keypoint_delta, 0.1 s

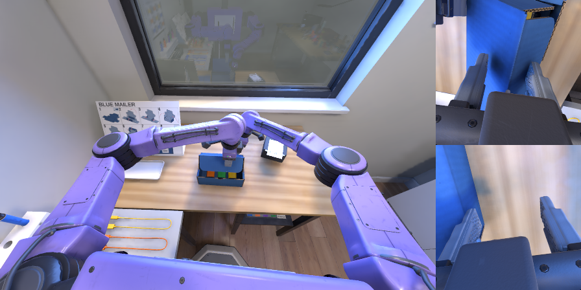R 94 604 493, -21 98 8, 4 -7 100, 75. L 45 516 360, 1 99 14, -7 14 -99, 49. Base. Head 5 50. Camera 684, 0 76 64, 100 0 0

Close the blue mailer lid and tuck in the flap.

R500501500499500495499499504 L498523477503500548502480534 B500500500 E500501
